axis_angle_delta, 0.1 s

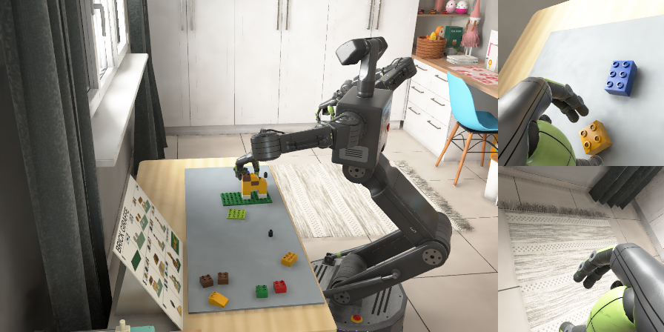R 300 -557 90, 0 2 -100, 97 -24 0, 50, tips 15 14 124, 24 79 125, 6 79 126, -10 40 66, -21 39 60. L 429 163 47, -1 0 -100, -98 20 1, 49, tips 16 -15 124, 24 -79 125, 7 -79 125, -10 -40 66, -22 -39 60. Base. Camera -280 1856 911, 35 -84 -40, -92 -39 1

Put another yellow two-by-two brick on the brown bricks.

right position: 0.0 0.0 0.0; rotation: -0.70 -0.72 0.01 0.1; gripper: 4.9; thumb: 0.0 0.0 0.0; index: 0.0 0.0 0.0; middle: 0.0 0.0 0.0; ring: 0.0 0.0 0.0; little: 0.0 0.0 0.0
left position: 0.1 -0.1 -0.9; thumb: 0.0 0.0 0.0; ring: 0.0 0.0 0.0; little: 0.1 0.0 0.0
base: 0.0 0.0 0.0
